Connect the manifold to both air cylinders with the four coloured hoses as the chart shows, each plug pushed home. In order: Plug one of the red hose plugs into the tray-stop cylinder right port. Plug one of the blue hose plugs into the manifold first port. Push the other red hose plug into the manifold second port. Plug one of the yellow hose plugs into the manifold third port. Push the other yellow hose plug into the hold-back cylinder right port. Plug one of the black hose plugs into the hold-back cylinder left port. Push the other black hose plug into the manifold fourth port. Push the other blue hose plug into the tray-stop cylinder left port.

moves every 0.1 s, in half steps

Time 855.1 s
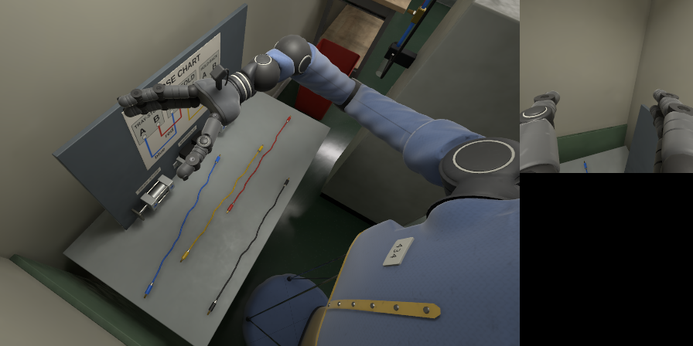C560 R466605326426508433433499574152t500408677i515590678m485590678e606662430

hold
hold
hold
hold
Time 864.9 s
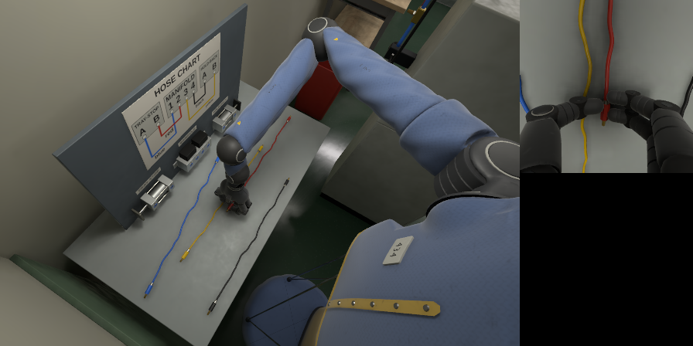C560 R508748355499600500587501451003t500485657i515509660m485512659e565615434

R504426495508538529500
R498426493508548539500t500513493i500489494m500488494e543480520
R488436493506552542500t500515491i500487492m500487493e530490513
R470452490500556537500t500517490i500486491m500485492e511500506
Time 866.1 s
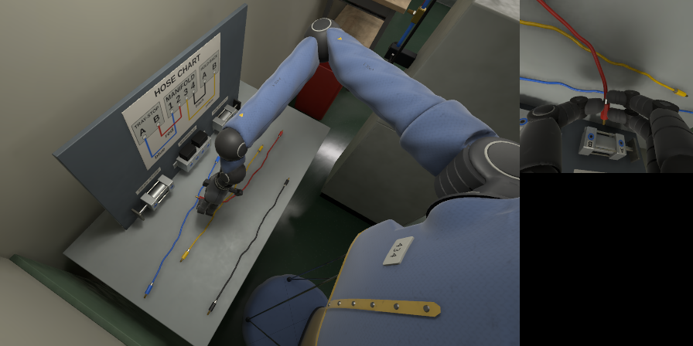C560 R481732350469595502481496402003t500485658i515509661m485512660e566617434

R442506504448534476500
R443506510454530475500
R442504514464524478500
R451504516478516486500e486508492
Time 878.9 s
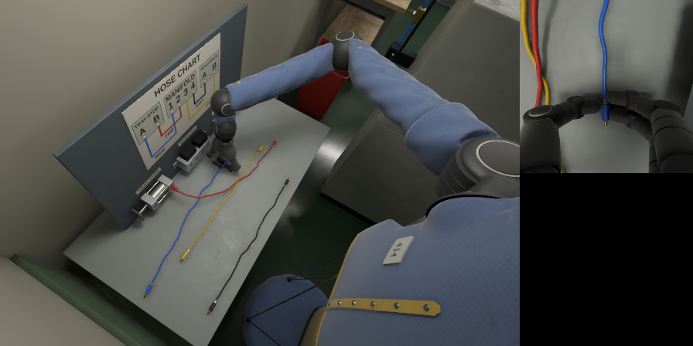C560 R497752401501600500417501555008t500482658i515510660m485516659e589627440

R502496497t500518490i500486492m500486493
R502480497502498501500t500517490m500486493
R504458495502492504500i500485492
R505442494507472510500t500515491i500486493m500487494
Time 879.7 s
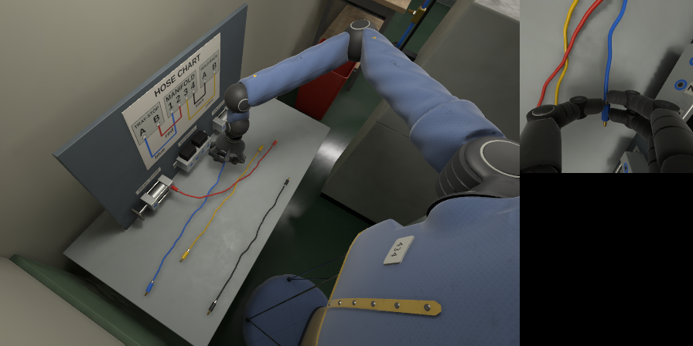C560 R498737400485598511403484515004t500485658i515509660m485514659e598618444

R497460480522436507500t500517489i500484490
R492466474518434499500m500485492
R487474468515434494500
R484486461514434491500
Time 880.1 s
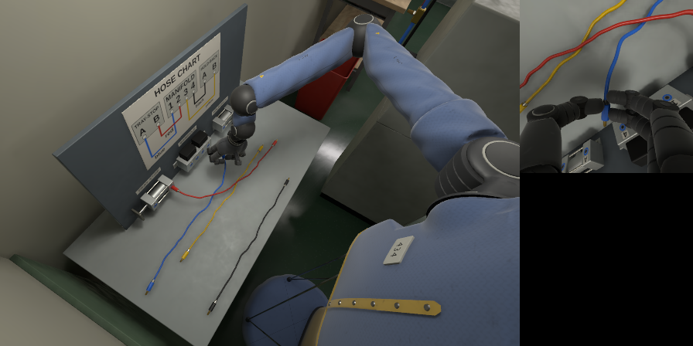C560 R496730396478596515407485466004t500485658i515509660m485514660e597615444

R481494458513434492500e468494493
R478502456512436491500e462492494
R476508455507436488500
R472512451493444482500
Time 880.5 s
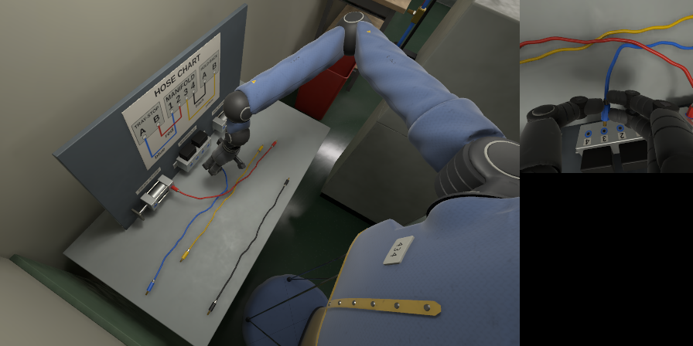C560 R491731387479597512434495425004t500485658i515509660m485514660e588614442

R463514452481456478500
R452514467477474478500
R445512484479490482500
R450506500487498488500
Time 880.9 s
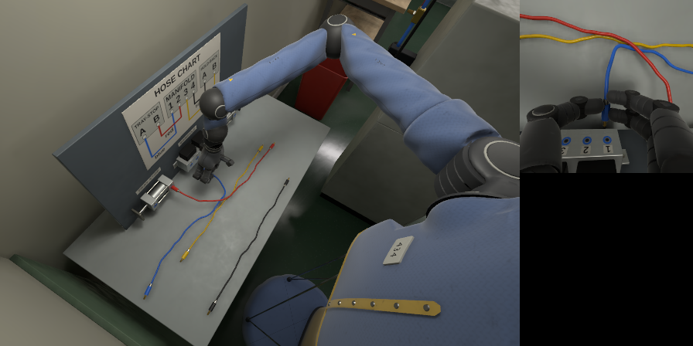C560 R482734380493600495450492414004t500485658i515509660m485514660e575615438

R464502508t500514492i500486492m500488494
R482498507t500512494i500488494m500490495
R496498502t500512493
Ri500488493
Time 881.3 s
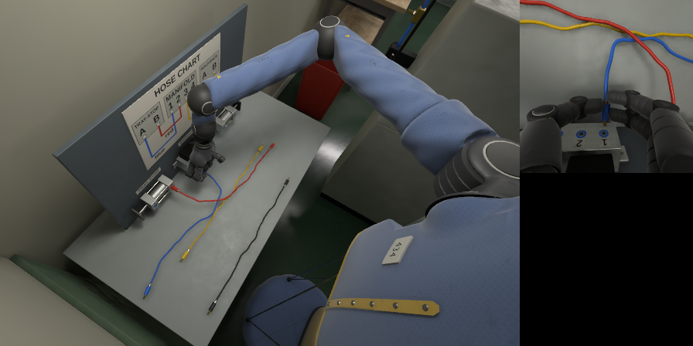C560 R477735381496600492450491414004t500485658i515509661m485514660e571616437

hold
hold
hold
R498496499
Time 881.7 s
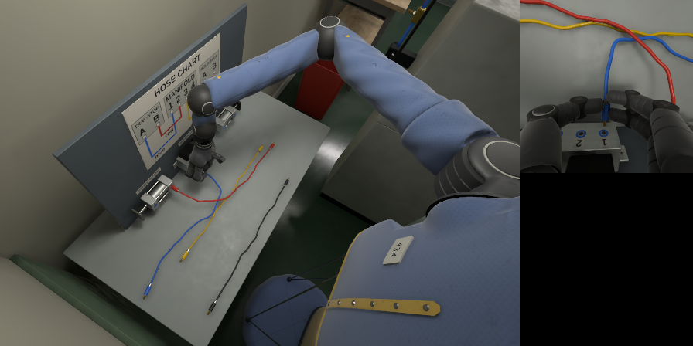C560 R477735381495600493450491414004t500485658i515509661m485514660e571616437

R494496501e497494500
R492496504
R492496504
R492496504
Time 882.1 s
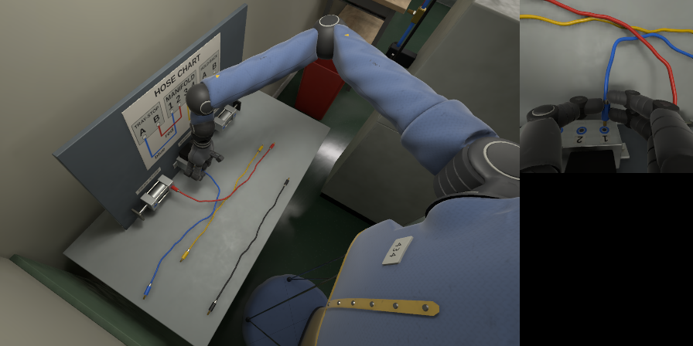C560 R475735383495600493450491414004t500485658i515509661m485514660e570615436

R492496501
R492496501
R493496502
R492496504
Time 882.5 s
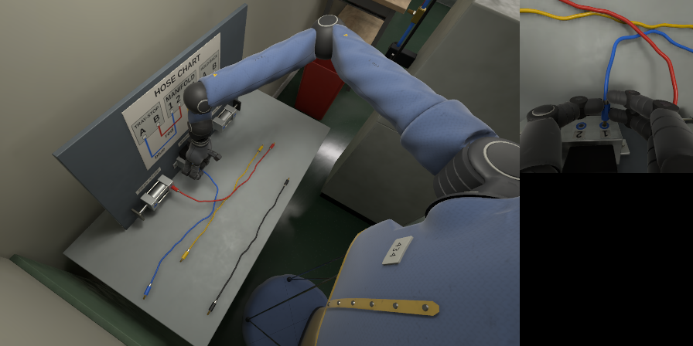C560 R473735384495600493450491414004t500485658i515509661m485514660e569615436

R492498504
R490498503t500513492i500487492m500489494
R489496504t500515491i500486491m500487493
R489496504t500517490i500484490m500486492
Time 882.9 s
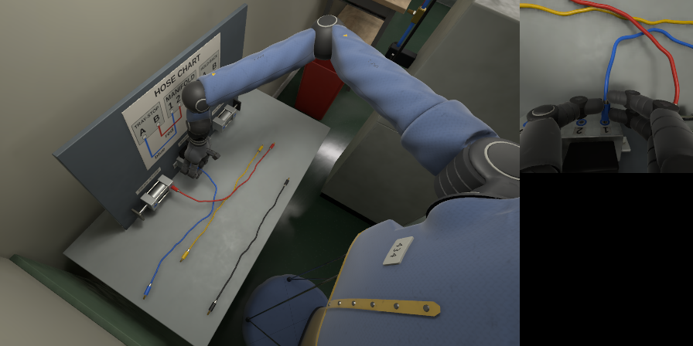C560 R472735385495600493450491414004t500485658i515509661m485514660e568615436

R489496504t500518489i500483490m500485492
R486496505
R485496506
R482496507
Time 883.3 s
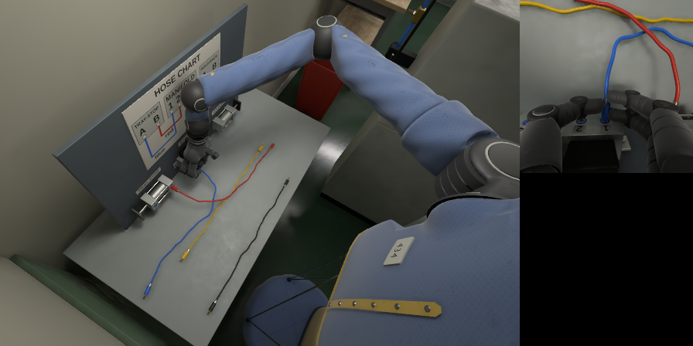C560 R471735385495600493450491414004t500485658i515509661m485514660e567615435

R481496508
R484496508
R480496510
hold
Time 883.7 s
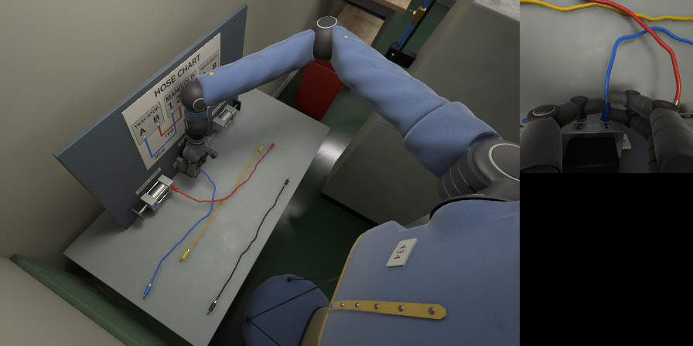C560 R471735385496600493450491414004t500485658i515509661m485514660e566615434

R480496510
hold
hold
R481496508t500517490i500484490m500486492
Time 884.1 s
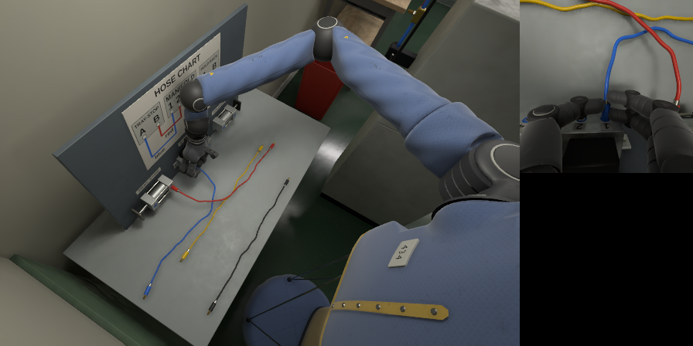C560 R471735385496600493450491414004t500485658i515510661m485514660e566616434

R484494505t500510494i500492494m500492495
Rt500499499i500504497m500501498
R486492505t500492501i500511499m500507500
R497480500t500492502i500511499m500507500
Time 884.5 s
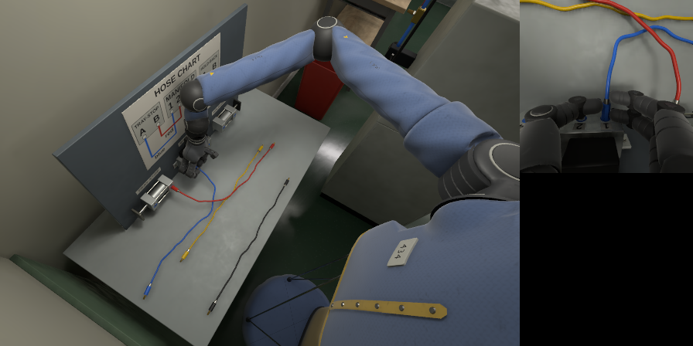C560 R471735385496600493450492414013t500481658i515516660m485517659e566616434

R509464494t500492502m500507501
R523454490500504503500t500497500i500504500m500503500
R541454486502510504500t500500499i500501500e546474522
R560460493507516508500m500499500e561480526
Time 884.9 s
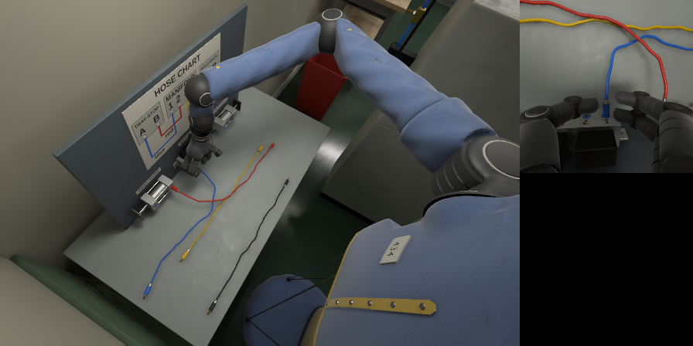C560 R476727384493600494446491416022t500477658i515522660m485522660e571611438

R565468506512522514500t500501500i500499500
R575488526518530523500
R580502543522540531500
R589508551524550535500
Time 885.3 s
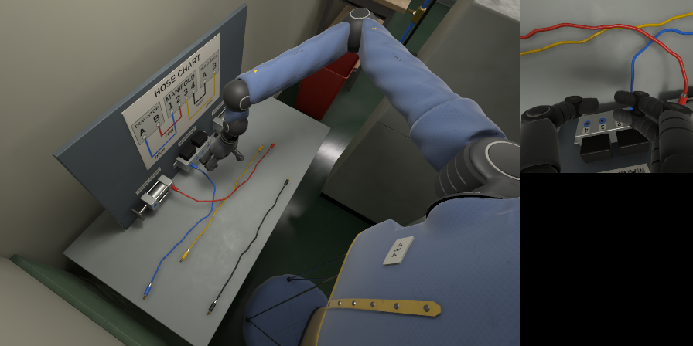C560 R492725392475596511428490431021t500478658i515521660m485521660e592611444

R592508554520556533500e621518518
R598508559508560526500e622508511
R602510564496564519500e624498508
R603510567488568513500
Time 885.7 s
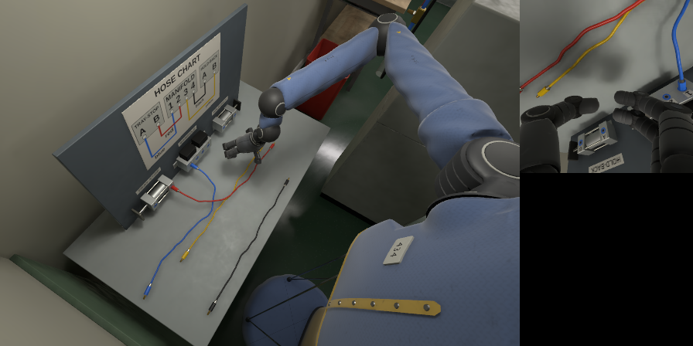C560 R513727405468591528408477469021t500478659i515521660m485521660e617613447

R602510567484568511500
R598508566480564503500
R595506566474560495500
R584508561465554486500
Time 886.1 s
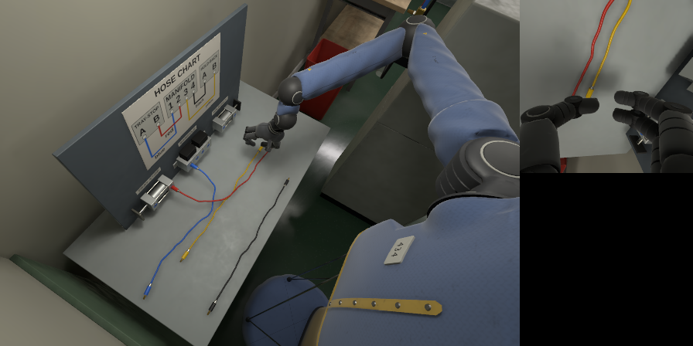C560 R534730420480595524405476518021t500478659i515521660m485521660e639610446

R575512556463546480500e551478496
R555520544467534480500e524486498
R538532529474526485500
R526542519480522487500
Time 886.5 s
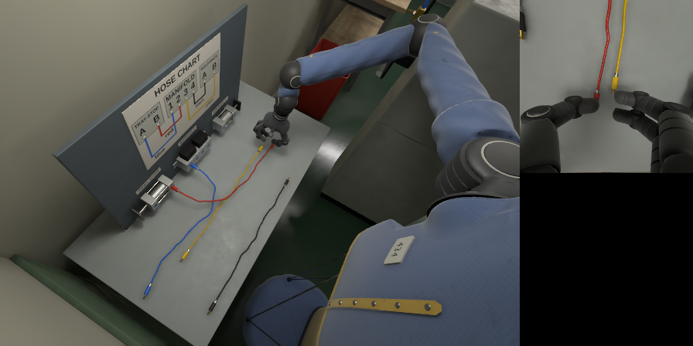C560 R546736428496600505411494545021t500478659i515521660m485521660e646608445

R516548512486518489500
R509548504492512494500
R503540500498506499500
R502522497500502500500
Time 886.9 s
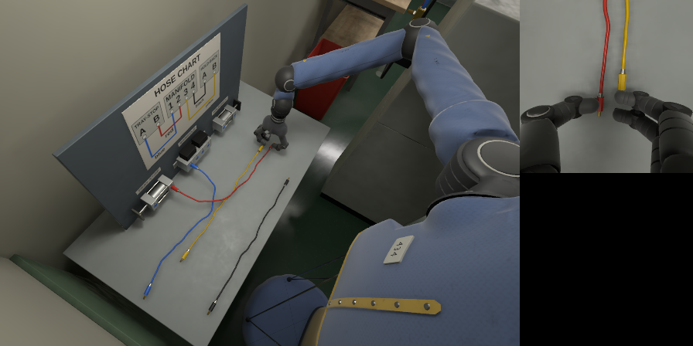C560 R547746429500600500415500552021t500478659i515521660m485521660e644612445

R501506496
hold
hold
R501504488502504501500
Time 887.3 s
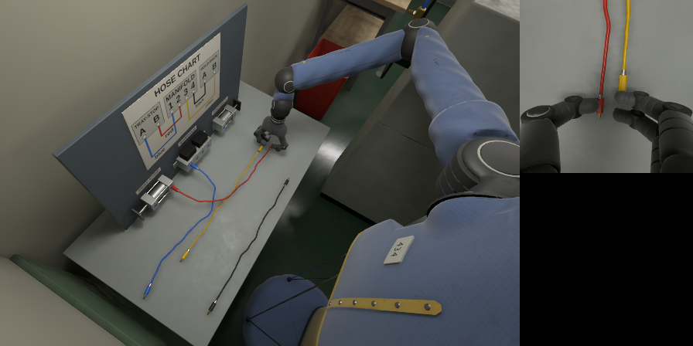C560 R547747429500600500415500552021t500478659i515521660m485521660e643612445

R504512478
R510514477500502500500
R518512483
R526508482
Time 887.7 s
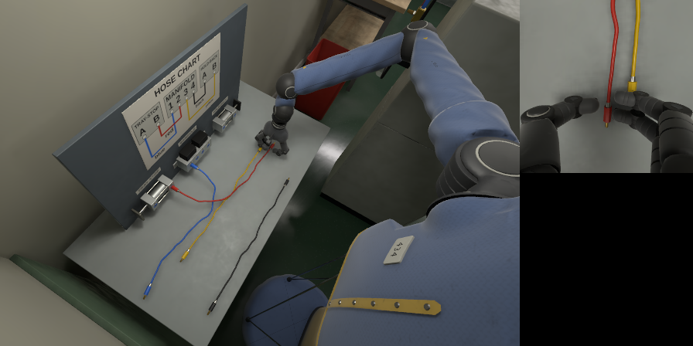C560 R550750425500600500416500554021t500478659i515521660m485521660e643613445

R531500478
R532496477500504500500
R528496483500508500500e520490497
R515492496500518500500
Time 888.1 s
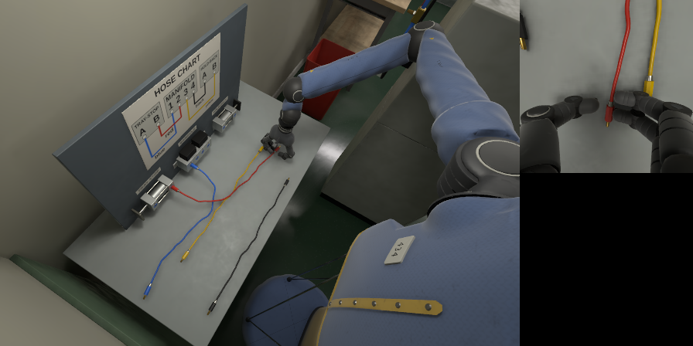C560 R556750422499600500418499557021t500478659i515521660m485521660e648612444

R502486507500528500500
R498486509498530499500
R497488508500524500500
hold
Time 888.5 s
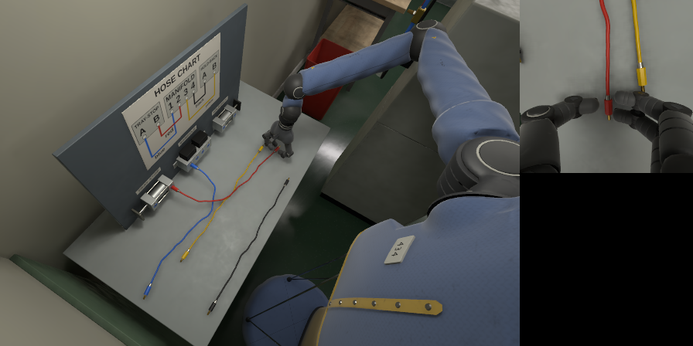C560 R555748424499600500431499572021t500478659i515521660m485521660e650611444

R501496498500504500500
hold
hold
hold
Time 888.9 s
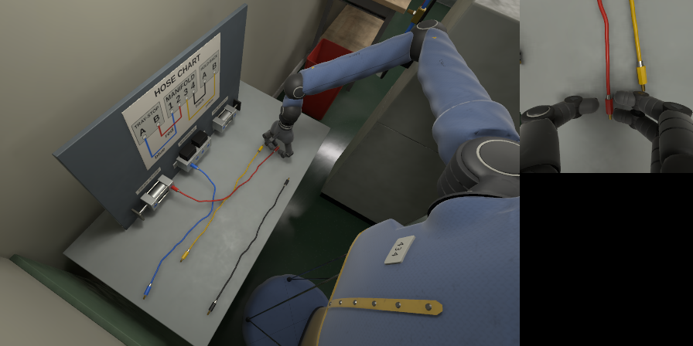C560 R555748424499600500431500573021t500478659i515521660m485521660e650611444

hold
hold
hold
hold
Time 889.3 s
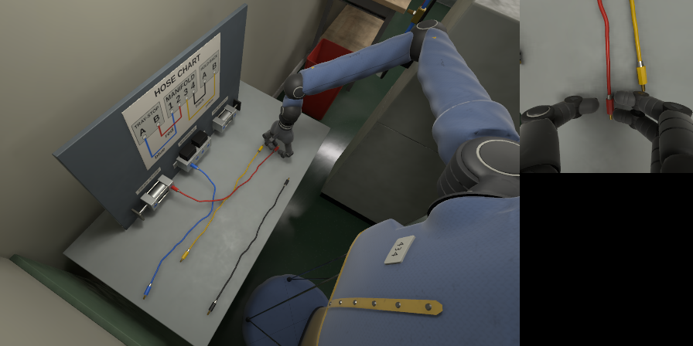C560 R555748424500600500431500573021t500478659i515521660m485521660e650611444

hold
hold
hold
hold
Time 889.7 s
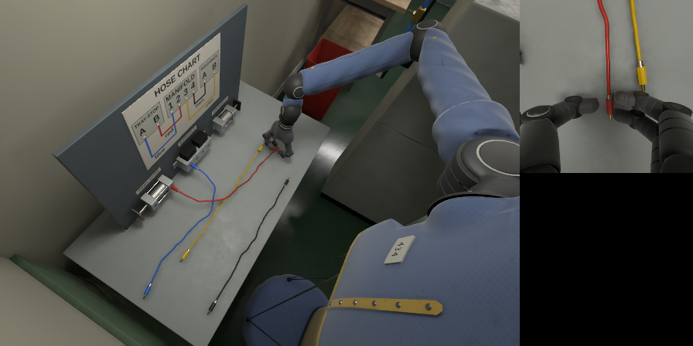C560 R555748424500600500431500573021t500478659i515521660m485521660e650611444

R497498500500490500500
R493502502501482498500
R493504502501482498500
R494506501500488500500
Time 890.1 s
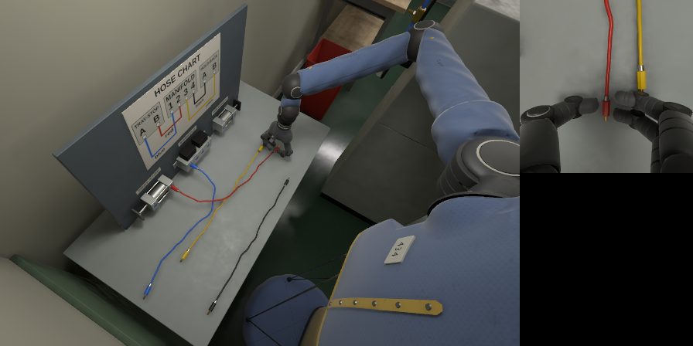C560 R554749425500600500424500565021t500478659i515521660m485521660e648612444

R500508500500494500500
R501510498
R502510497
R501508496t500504500i500496500m500496500
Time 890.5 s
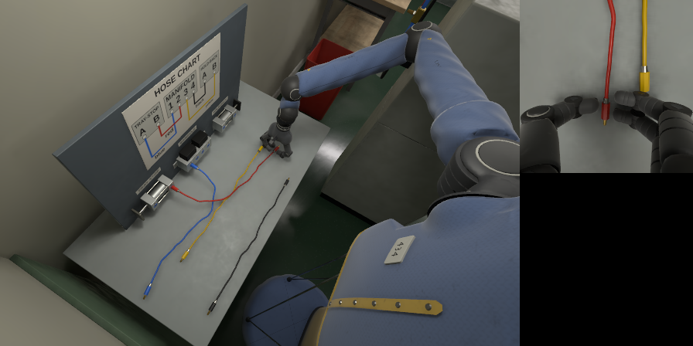C560 R554752425500600500423500563021t500478659i515521660m485521660e647613444

R500504497i500495500m500495500
Rt500504500
Rt500503500i500495500m500496500
Rt500503500i500495500m500496500
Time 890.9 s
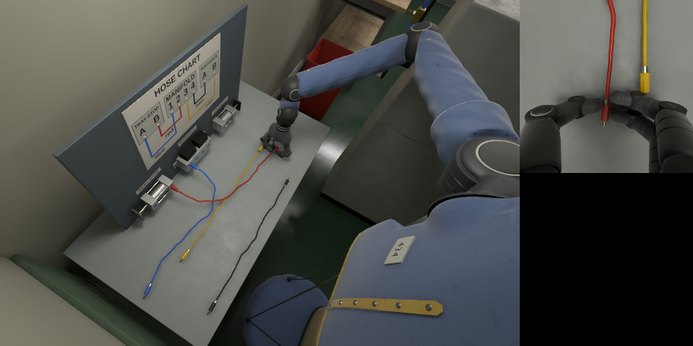C560 R554752425500600500423500563011t500482658i515515660m485516659e647613444

Rm500496500
Rt500498501i500496501m500501501
Ri500495500
Rt500498500
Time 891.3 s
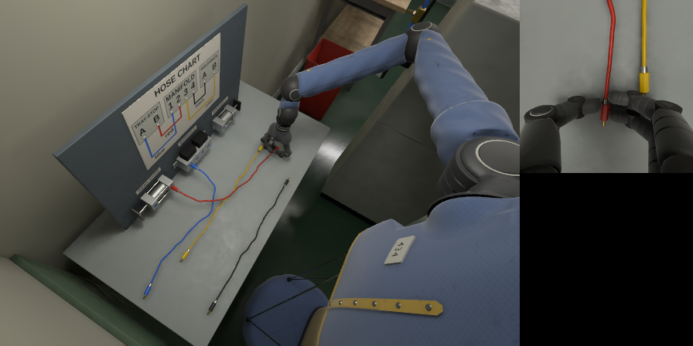C560 R554752425500600500423500563009t500481658i515511660m485515660e647613444

Ri500495500
Ri500498500
Rt500507497i500496497m500495498
Rt500514493i500491494m500490495
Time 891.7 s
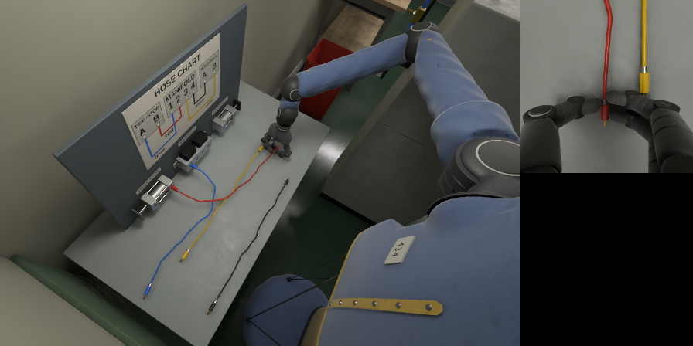C560 R554752425500600500423500563007t500482658i515509659m485514659e647613444

Rt500519489i500486491m500485492
R502494497t500517490i500486492
R502474497500498500500
R500450497502494501500t500515492i500487493m500488494
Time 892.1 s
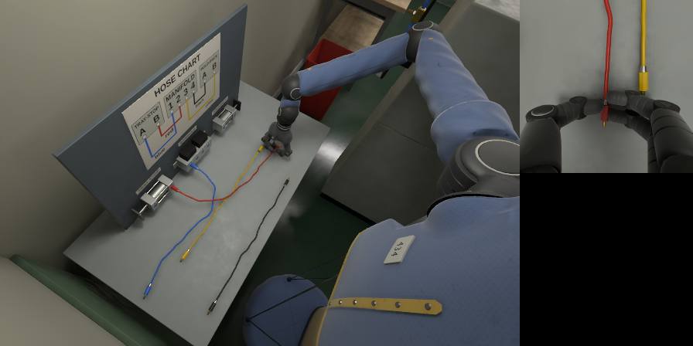C560 R554749425500600500422500563004t500485657i515509659m485513659e648613444

R499426494509484504500t500512494i500489494m500490495
R497416490518474509500
R483414482530466513500i500488494m500489495e527474498
R470426470536460515500t500514492i500487493m500487494e508484499
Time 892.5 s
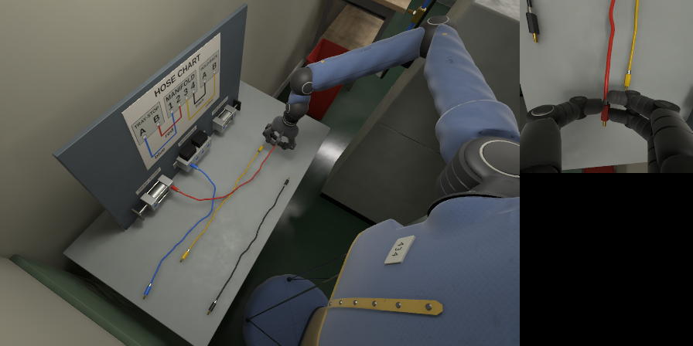C560 R552732423491598515411485544004t500485657i515509660m485514660e654607443

R444450455539452514500t500516491i500485492m500486493e476504505
R423478443539444512500t500517490i500484491m500485492e443518510
R408500436532436504500
R403508433522432494500
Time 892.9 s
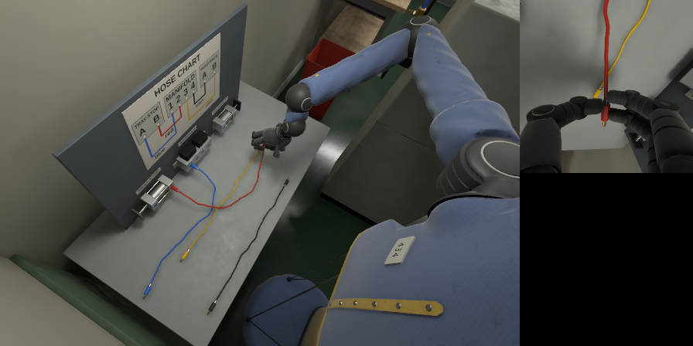C560 R535729413475592531403474498004t500485657i515509661m485513660e642610445

R401510431516430489500
R403508433514430488500e406518505
R406508435506432489500
R407508438492432487500
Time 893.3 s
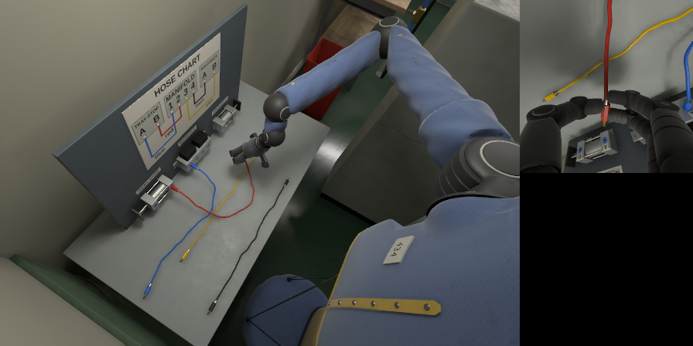C560 R514731399470593522415485449004t500485657i515509661m485513660e620615446

R413508445476436485500
R417506453464442485500
R423504460458450489500e458502496
R422504467459458492500e446500495
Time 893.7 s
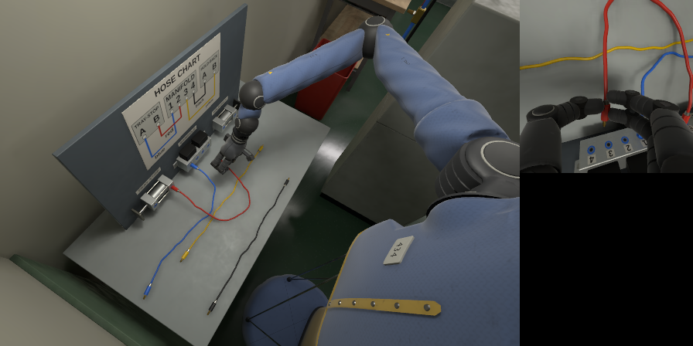C560 R496734389478597488440477423004t500485657i515509661m485513660e608616446

R429502482469466494500e443504492
R435502496481476498500
R448502509490486500500t500516491i500485491m500486492
R460502513496494502500t500514492i500486492m500487493
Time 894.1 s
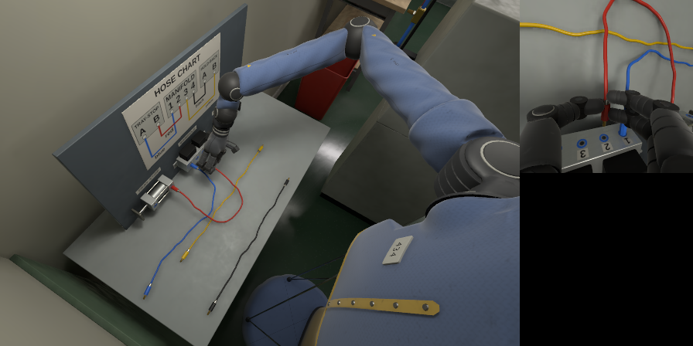C560 R483735388483595473452468418004t500485657i515509661m485513660e596617444

R477500510499498502500t500512494i500488493m500489494
hold
hold
hold
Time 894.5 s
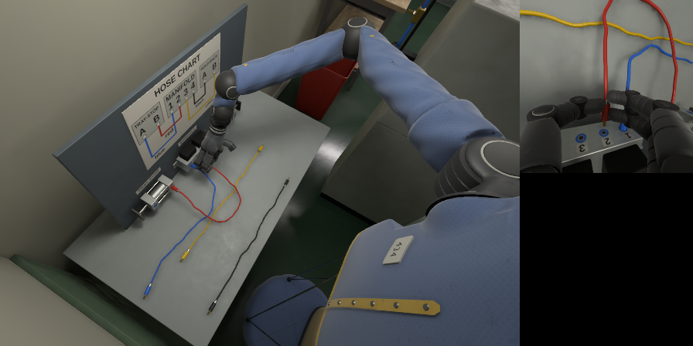C560 R481735389483595472453467418004t500485658i515509661m485513660e594617443

R498496499
R494496501
R490496503
R492496504
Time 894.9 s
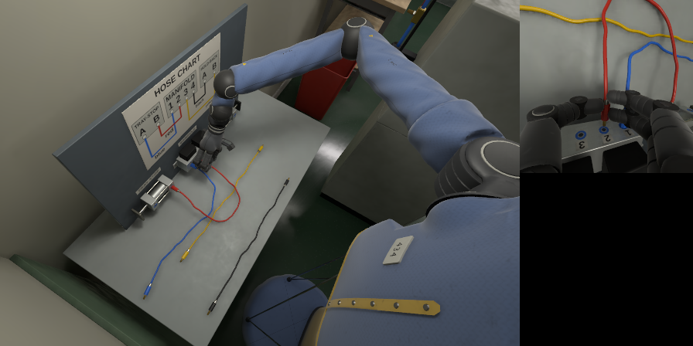C560 R480735390483595472453467418004t500485658i515509661m485513660e593617443

R493494502
R492494501
R492496501
R490498503
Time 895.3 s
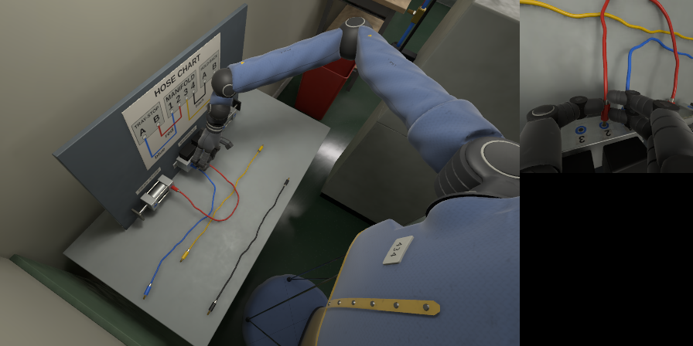C560 R478735391483595472453467418004t500485658i515509661m485513660e592617443

R492498504
R493496502
R490496503t500514492i500486492m500487493
R488496503t500516491i500485491m500486492
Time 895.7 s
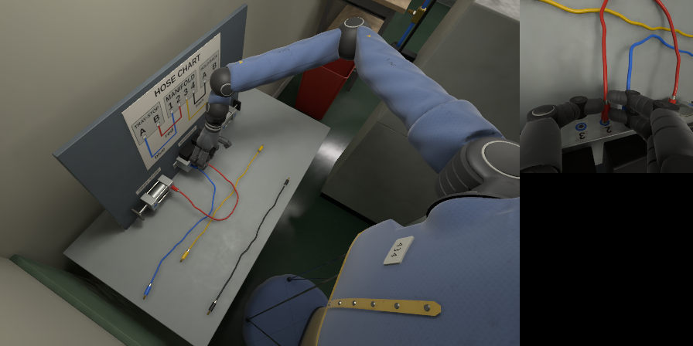C560 R477735392483595472453467418004t500485658i515509661m485513660e591617442

R488496503t500517490i500484490m500485492
R489496504
R488496506
R484496508i500483490
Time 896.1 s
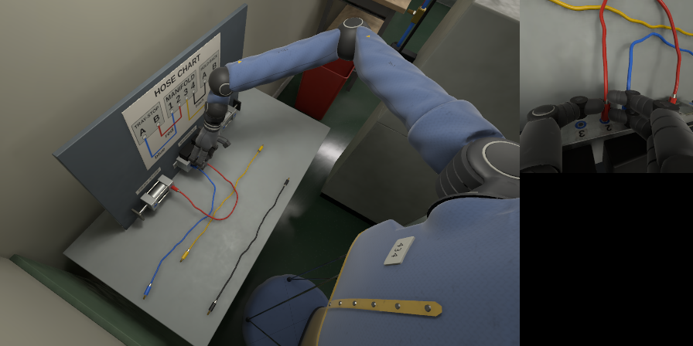C560 R476735392483595472453467418004t500485658i515510661m485513660e590617442

R483496510
R483496510
R482496507
R480496510
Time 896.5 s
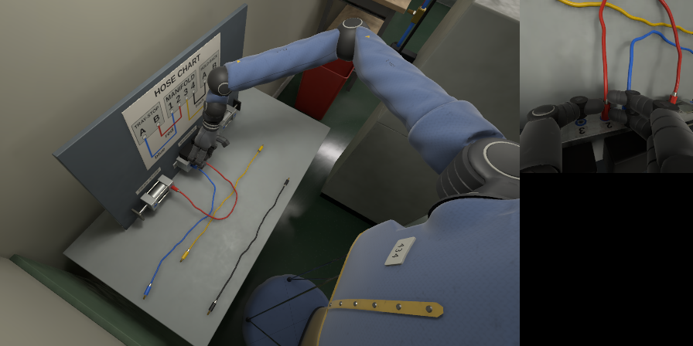C560 R475735393483595472453467418004t500485658i515510661m485513660e589618442

R500498497500500500500
hold
R498498499
hold
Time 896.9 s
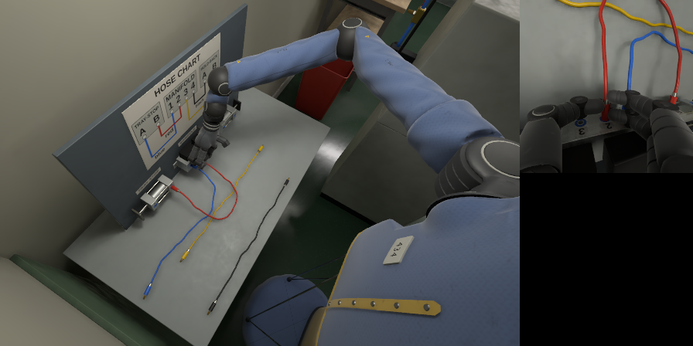C560 R475735393483594472453467418003t500485657i515509661m485513660e590618442

hold
hold
R498496499t500517490
R501496498t500514492i500487491m500488493
Rt500504497i500498496m500497497
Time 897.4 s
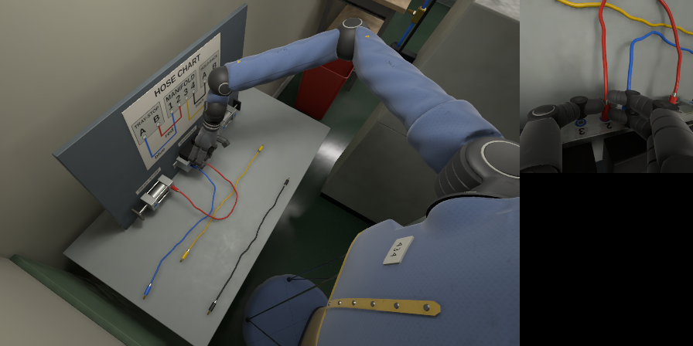C560 R475735393483594472453467418004t500485658i515510661m485513660e590618442

R502492497t500495501i500509498m500505499
R510478497t500492502i500511499m500507500
R517464498t500492502i500511499m500508500
R523454490503498502500t500495501i500506501m500505501
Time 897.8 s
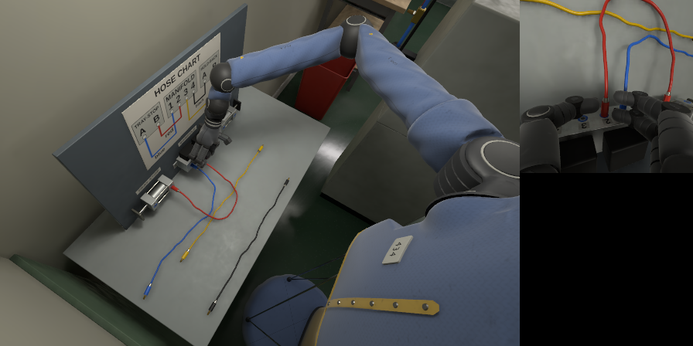C560 R477730393482595473453467418021t500478659i515521660m485521660e592616443

R522456471508494503500i500502500m500502500
R512470444518486509500t500500499
R500486420534480515500i500499500e471492496
R496500405544474521500e447498488
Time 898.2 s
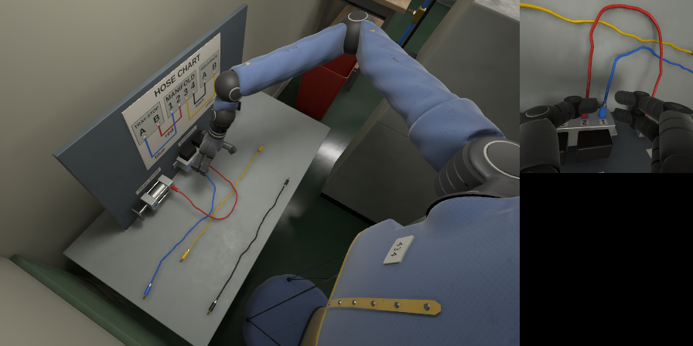C560 R479725381476596487466479408022t500477658i515521660m485521660e591613443

R494504401552470524500e426506479
R495506394553464522500
R493506392550458517500
R490508383538448509500
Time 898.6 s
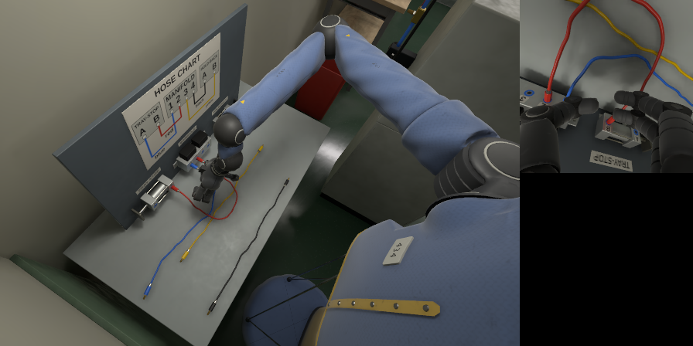C560 R477727360462592512495511401022t500477658i515521660m485521660e571615437

R488508376527440500500e399514455
R488508376522436497500e407506453
R488506376519434494500e411506451
R488506379514438485500e406500442
